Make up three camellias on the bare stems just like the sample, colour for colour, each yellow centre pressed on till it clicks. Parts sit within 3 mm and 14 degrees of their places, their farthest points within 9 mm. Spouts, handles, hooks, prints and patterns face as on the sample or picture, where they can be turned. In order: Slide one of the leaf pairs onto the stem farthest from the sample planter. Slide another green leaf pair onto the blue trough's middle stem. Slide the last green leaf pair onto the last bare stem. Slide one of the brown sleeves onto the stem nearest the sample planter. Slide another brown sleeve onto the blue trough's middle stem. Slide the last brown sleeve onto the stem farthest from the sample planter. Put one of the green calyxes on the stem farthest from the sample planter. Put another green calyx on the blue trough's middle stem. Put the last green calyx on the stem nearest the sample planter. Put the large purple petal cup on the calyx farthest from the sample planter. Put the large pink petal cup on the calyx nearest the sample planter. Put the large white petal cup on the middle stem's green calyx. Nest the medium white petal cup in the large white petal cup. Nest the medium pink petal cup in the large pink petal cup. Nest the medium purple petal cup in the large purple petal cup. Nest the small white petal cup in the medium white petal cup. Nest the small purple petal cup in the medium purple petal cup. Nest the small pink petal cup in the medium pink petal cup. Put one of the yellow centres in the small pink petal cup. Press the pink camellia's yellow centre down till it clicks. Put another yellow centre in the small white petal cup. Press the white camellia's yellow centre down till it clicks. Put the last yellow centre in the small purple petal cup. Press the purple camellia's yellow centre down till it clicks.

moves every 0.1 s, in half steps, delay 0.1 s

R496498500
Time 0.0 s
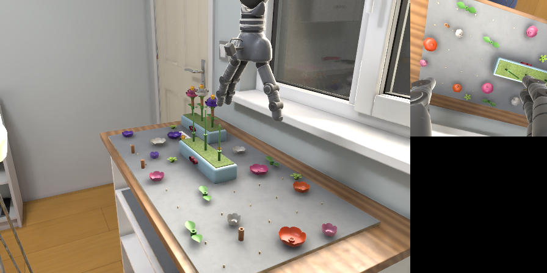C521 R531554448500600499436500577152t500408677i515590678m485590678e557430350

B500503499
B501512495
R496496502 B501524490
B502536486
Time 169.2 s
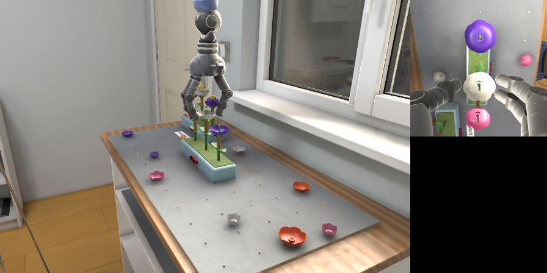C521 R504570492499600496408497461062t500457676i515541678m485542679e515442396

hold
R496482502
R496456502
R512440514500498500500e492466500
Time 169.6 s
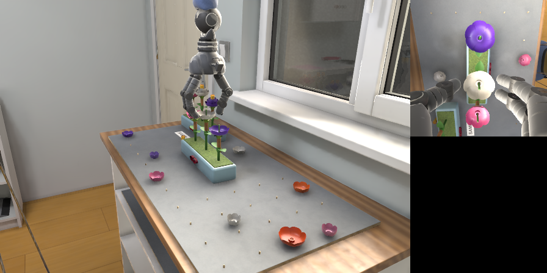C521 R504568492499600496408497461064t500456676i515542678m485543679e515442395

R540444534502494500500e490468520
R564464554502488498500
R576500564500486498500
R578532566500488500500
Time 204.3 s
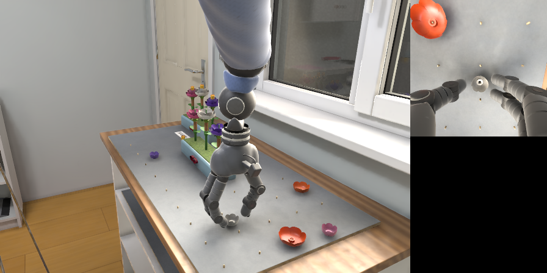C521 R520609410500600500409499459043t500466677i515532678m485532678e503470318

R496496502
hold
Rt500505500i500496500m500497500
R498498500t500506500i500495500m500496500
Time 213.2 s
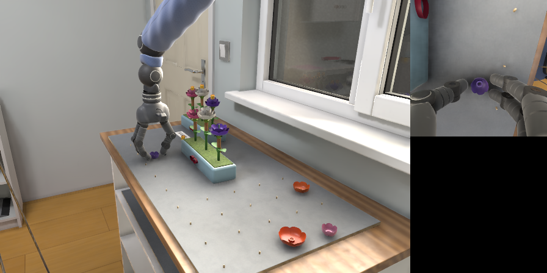C521 R460610505500600500414500450035t500471677i515529678m485529678e512471427

Rt500505500i500495500m500496500
Rt500505500i500495500m500496500
Rt500505500i500495500m500496500
Rt500505500i500495500m500496500
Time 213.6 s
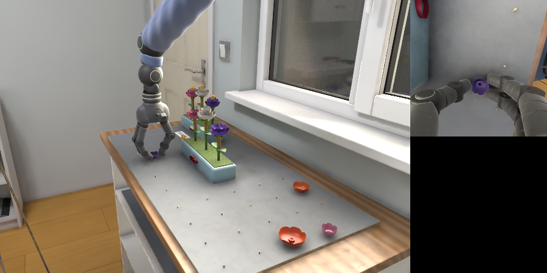C521 R460610505500600500414500450026t500476677i515524678m485525678e512471427

Rt500499500i500499500m500496500
Rt500502499i500498499m500499500
R498496502t500504498i500497498m500499499
R498482502i500498499
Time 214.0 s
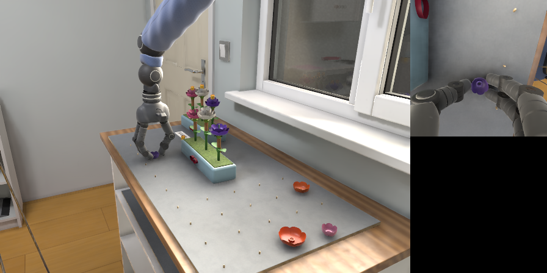C521 R460610505500600500414500450024t500476677i515522678m485524678e512471427

R498462500
R508438494500504500500e504452480
R520420486500508500500m500498500
R534408478500508500500i500497500
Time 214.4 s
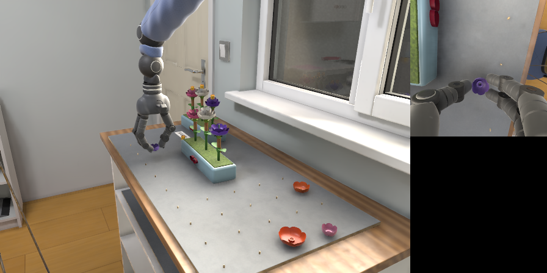C521 R462598504500600501412500452024t500477676i515523678m485524678e513461422

R544406470498510500500
R550410468498510500500i500496499m500497499
R556416466498510500500t500504499e504442430
R560418464500510500500e502444422
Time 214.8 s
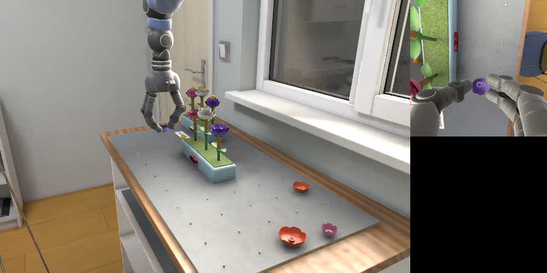C521 R473579497500600500409500459024t500477676i515522678m485524678e514448408

R562420460500510500500e500448418
R566424458498510500500
R570430456498510500500
R572434456498510500500
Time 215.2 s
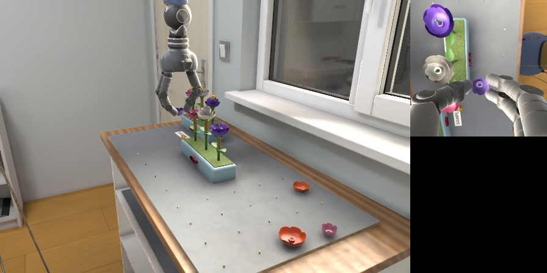C521 R486565489499600501406500465024t500477676i515522678m485524678e514439395

R574440454498510498500
R578454452498510498500e494480430
R582472450500510498500e494490432
R572512454500510500500e500514450
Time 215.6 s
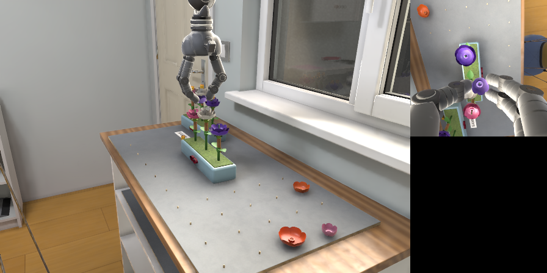C521 R503554478500600500404500472024t500477676i515522678m485524678e513433378

R558546464498510500500
R534558480498508498500
R510550494500504498500
R498528500
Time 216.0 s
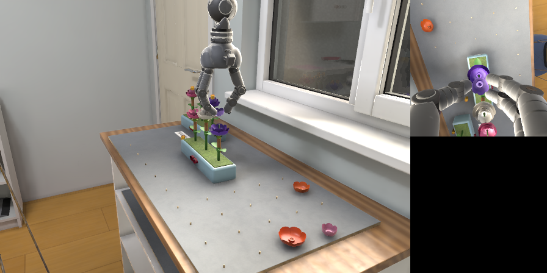C521 R514564472499600500402499478024t500477676i515522678m485524678e514440371

hold
hold
hold
R502504502496500508500
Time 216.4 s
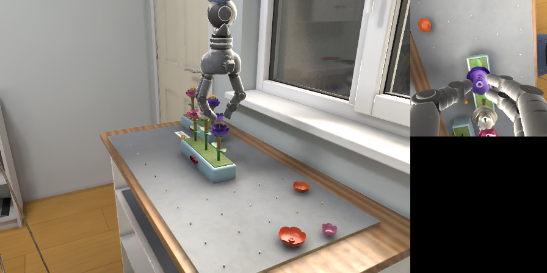C521 R514565471500600500402500478024t500477676i515522678m485524678e514441370

R504508502494500514500
R500506504496500510500
R498500502
hold
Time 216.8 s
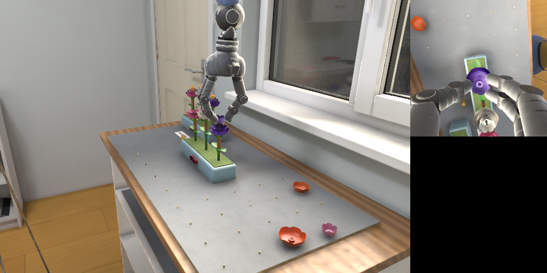C521 R514567472493600497403492478023t500477676i515522678m485524678e515442373

R496496500500502500500
R496496500
hold
hold
R498500502500498500500
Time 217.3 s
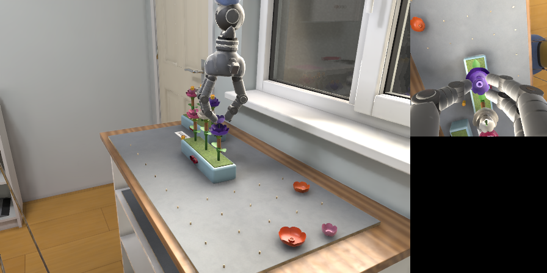C521 R514567472493600498403492479023t500477676i515522678m485524678e515442373

R498504500500496502500
R496508500
R496508500
R496508502
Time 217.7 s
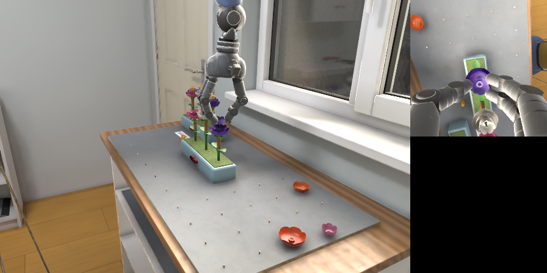C521 R514568472492600497403491477023t500477676i515522678m485524678e515443373

R498506502
R498504500
R496500500
hold
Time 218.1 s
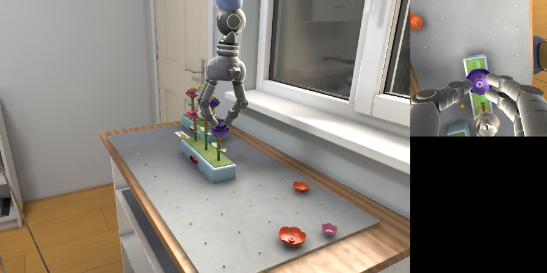C521 R514570472492600497403491477023t500477676i515522678m485524678e515444373

hold
Rt500503499i500497499
Rt500501500i500499500m500499500
Rt500499500i500501500m500501500
Rt500498500i500502500m500502500
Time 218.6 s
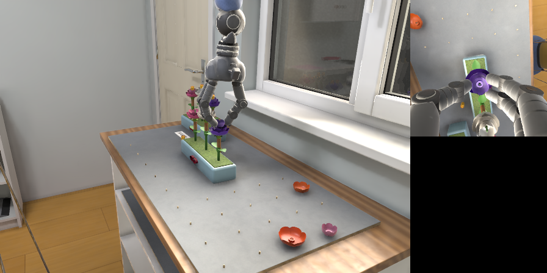C521 R514570472492600497403491477024t500476676i515523678m485524678e515444373

Rt500497500i500504500m500504500
Rt500496500i500505500m500505500
Rt500492500i500508500m500508500
Rt500493500m500505500
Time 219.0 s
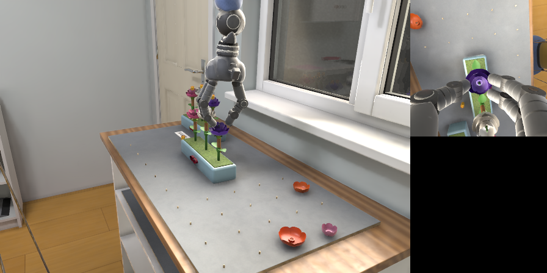C521 R514570472492600497403491477032t500473677i515527678m485528678e515444373

hold
hold
R498492500t500499500
R502474494500498498500e496484494
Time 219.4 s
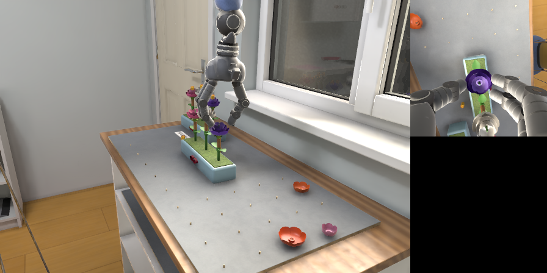C521 R514570472492600497403491477043t500467677i515532678m485532678e515444373

R510456484500494498500e492470484
R532458458500490498500
R554476432500486498500
R568496416500484498500
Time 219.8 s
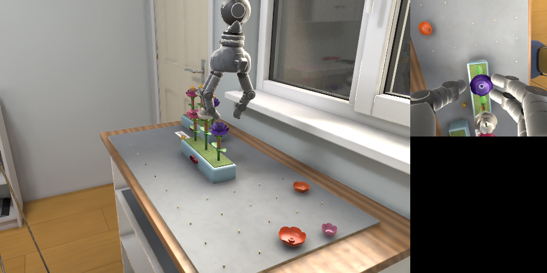C521 R519563465493600497404493472043t500466677i515532678m485532678e514439368

R570508416500484498500e490506436
R566518420500486498500e490508442
R564522420500486496500e490512442
R562526420500484496500e492520448
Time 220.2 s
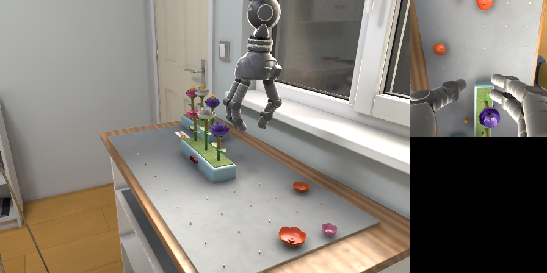C521 R535566447494600497408493461043t500466677i515532678m485532678e512440354

R564530420500484496500e492520450
R562534422502484496500e492522456
R564538422502484496500e492524458
R564540422500484496500e494528464
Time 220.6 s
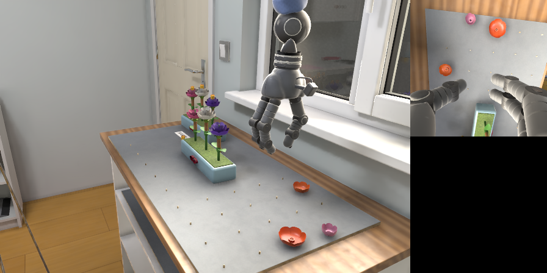C521 R551575428496600498414496449043t500466677i515532678m485532678e509444340

R560540426500486496500e496542464
R558544426502486496500e496554462
R558552426502484496500e496548468
R554556430502484496500e496554470
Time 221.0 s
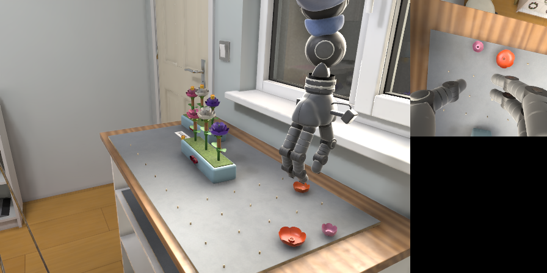C521 R563584413497600499420497440043t500466677i515532678m485532678e508451334

R550560438502486496500e498562476
R536560454500488496500e500552486
R520550474500490496500e504536502
R506528490
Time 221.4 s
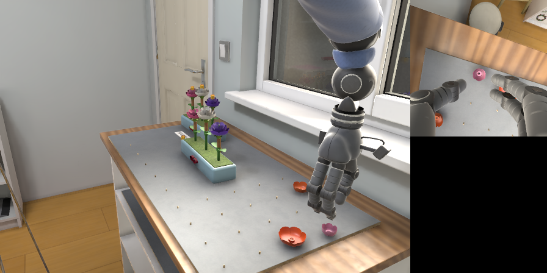C521 R573597401499600500426499432043t500466677i515532678m485532678e508461329

hold
R496496502
hold
R498500502
